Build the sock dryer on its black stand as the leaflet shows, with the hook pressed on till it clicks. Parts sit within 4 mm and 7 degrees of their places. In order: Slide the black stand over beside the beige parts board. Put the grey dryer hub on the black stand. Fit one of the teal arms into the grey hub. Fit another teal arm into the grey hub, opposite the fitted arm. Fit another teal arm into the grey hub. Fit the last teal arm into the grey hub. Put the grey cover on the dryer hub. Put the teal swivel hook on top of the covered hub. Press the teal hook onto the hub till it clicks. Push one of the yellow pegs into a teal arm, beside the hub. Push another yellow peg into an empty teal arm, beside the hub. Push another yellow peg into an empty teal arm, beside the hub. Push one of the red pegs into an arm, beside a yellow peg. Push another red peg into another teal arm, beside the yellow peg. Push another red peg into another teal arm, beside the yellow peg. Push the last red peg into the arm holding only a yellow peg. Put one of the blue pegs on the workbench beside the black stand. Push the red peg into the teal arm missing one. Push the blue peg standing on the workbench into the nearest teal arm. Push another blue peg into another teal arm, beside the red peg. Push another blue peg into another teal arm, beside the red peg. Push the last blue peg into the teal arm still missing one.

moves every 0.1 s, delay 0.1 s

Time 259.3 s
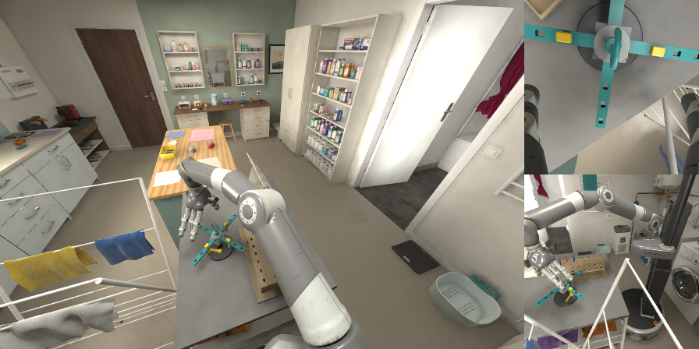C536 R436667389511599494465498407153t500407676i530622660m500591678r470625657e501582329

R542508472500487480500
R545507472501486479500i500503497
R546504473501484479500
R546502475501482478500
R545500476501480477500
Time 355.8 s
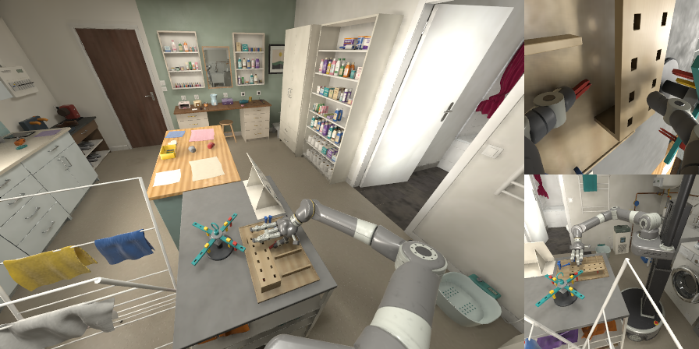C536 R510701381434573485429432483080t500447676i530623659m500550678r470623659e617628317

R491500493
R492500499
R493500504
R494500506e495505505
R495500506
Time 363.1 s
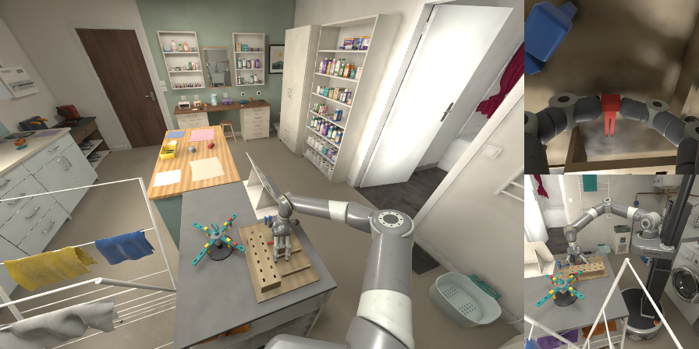C536 R521709390484598490523494403016t500479657i530600675m500517660r470599675e599608331

R505468500499502500500
R500472499500510496500e500482495
R497479497501518492500
R496483495501524490500
R494483494500527489500
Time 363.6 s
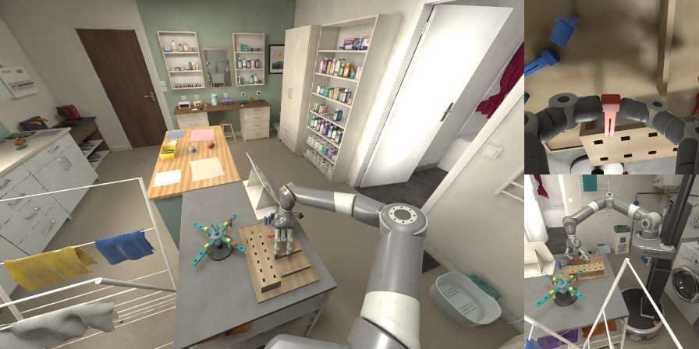C536 R522695389491599495497494400016t500479657i530600675m500517660r470599675e597596329

R493484493498527488500
R493485494497528488500e475483508
R493486494496528488500e474488509
R493487493494527488500e471490511
R491488493492527489500e469493512
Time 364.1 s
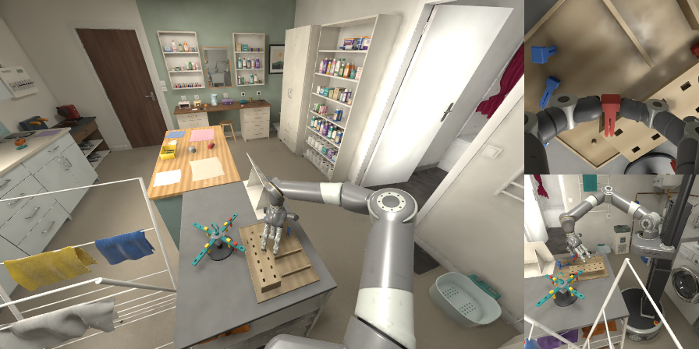C536 R519687386508599490449495414015t500479657i530600675m500517660r470599675e583586334

R491490493491527489500e469497512
R491491494490527489500e471503512
R491491493489527490500
R491492493488527492500
R491492493487526494500
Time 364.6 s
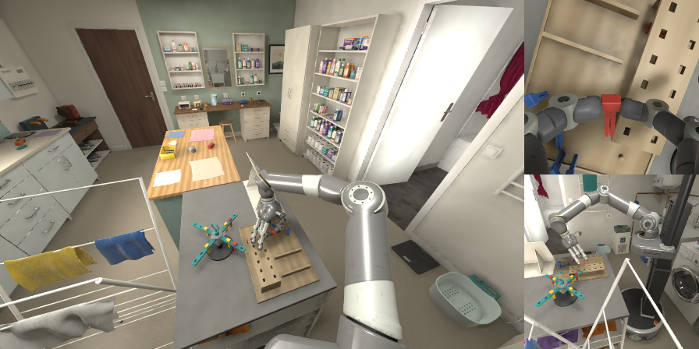C536 R514681381515592465412496453015t500479657i530600675m500517660r470599675e569588339

R492494492486526495500
R492495492485527496500e496519508
R492496493485526498500e503522507
R492497493484526499500
R492498492484526501500
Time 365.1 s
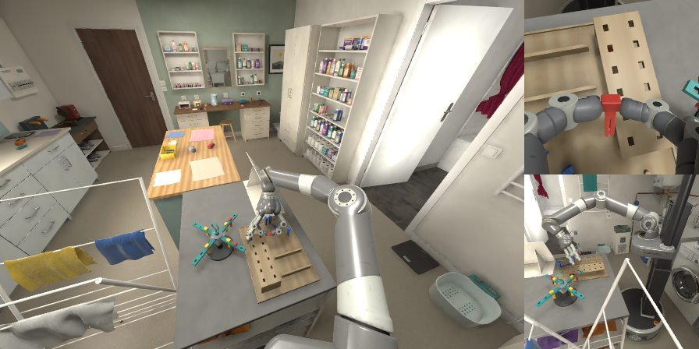C536 R508678377496578437400498504015t500479657i530600675m500517660r470599675e567597343

R492499492484526503500
R494499492484526505500
R494500492485526506500e540528491
R493502491486526508500e547529485
R494505490487527509500
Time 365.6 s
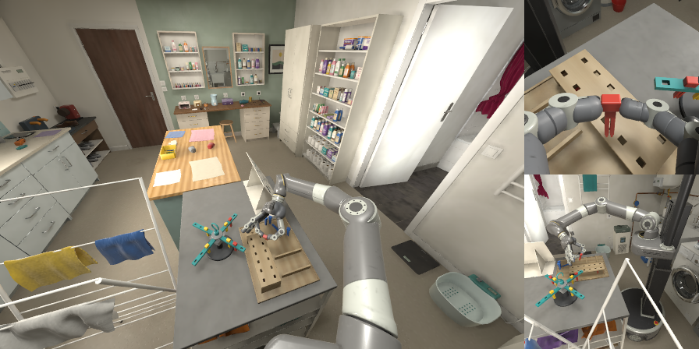C536 R503677372453553429417500556015t500479657i530600675m500517660r470599675e585611340

R495506491489527510500
R496507492491526510500
R497507494493522509500
R498507496495518508500
R499507496497515507500
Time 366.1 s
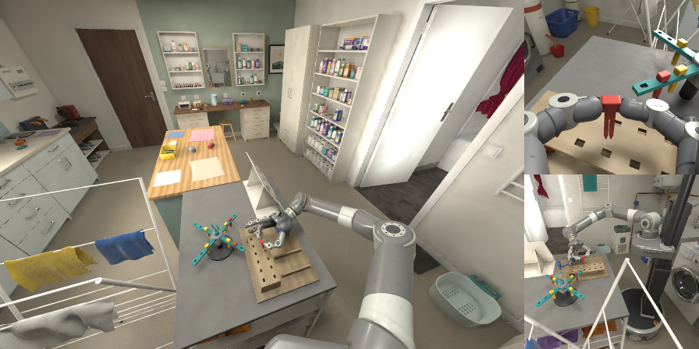C536 R499680369421533448445502584015t500479657i530599675m500517660r470599675e607624327

R499507496498513506500e524522477
R499509498499509504500
R500510499
R500507500
hold
